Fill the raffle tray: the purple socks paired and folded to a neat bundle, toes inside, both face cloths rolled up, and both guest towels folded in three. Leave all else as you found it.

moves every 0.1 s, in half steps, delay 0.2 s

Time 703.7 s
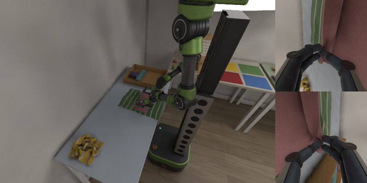C541 R518726507419550532454413518000t500492645i512510648m488507648e621633517 L500726463419550532546587482000t500506646i512492648m488492648e566634384

R519504492498498496500 L519504492500498496500
R519504492497500494500 L519504492497500494500
R519504494497500494500 L517504492
R513502494 L513502494
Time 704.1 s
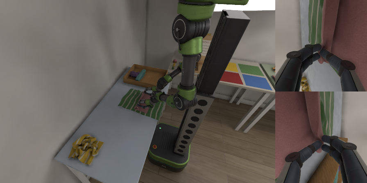C541 R521727506420551532452414519000t500492645i512510648m488507648e621633518 L503727461420551531548586481000t500506646i512492648m488492648e566633382

L508500497500500498500
hold
hold
hold
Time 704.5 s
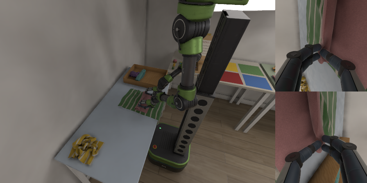C541 R523728505421553531451415520000t500492645i512510648m488507648e622632519 L504728461421553531549585481000t500506646i512492648m488492648e566633382

R498492502500500502500 L498494500500500502500
R494486503502500504500 L494488501500500504500
R487482506503500506500 L488484503500500504500
R479484508 L481484506500500504500
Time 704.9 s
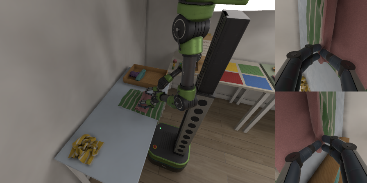C541 R522727505421552531451415519000t500492645i512510648m488507648e622632519 L504727461421552531548585481000t500506646i512492648m488492648e566633381

R473488511500500504500 L473488511500500504500
R467492514 L465492514
R463498514 L463496514
R463502514 L463500514
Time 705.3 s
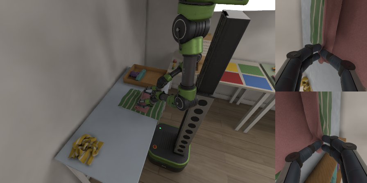C541 R518724507420550532453414519000t500492645i512510648m488507648e622633517 L500725462420550532547586481000t500506646i512492648m488492648e566633383

R467506514 L467504512
R473508511 L473508509
R483512506 L483512508
R494514503 L494516503
